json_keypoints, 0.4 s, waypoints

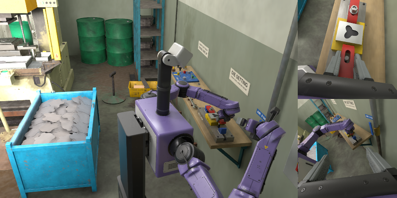R 357 -241 415, 36 82 -44, 80 -51 -31, 94. L 582 237 110, 13 60 -79, 98 -21 1, 34. Base. Camera -366 -939 1018, 30 83 -47, 94 -34 1
{"right": {"points": [314.2, -339.5, 467.3, 311.7, -211.4, 432.3, 402.9, -269.9, 397.0]}, "left": {"points": [566.3, 165.0, 204.3, 608.6, 231.4, 109.9, 556.0, 242.7, 109.6]}, "base": [0.0, 0.0, 0.000]}

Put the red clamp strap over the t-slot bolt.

{"right": {"points": [313.7, -339.6, 467.4, 311.1, -211.5, 432.4, 402.4, -270.0, 397.1]}, "left": {"points": [565.5, 159.4, 198.3, 603.3, 231.3, 107.3, 560.7, 240.4, 107.3]}}
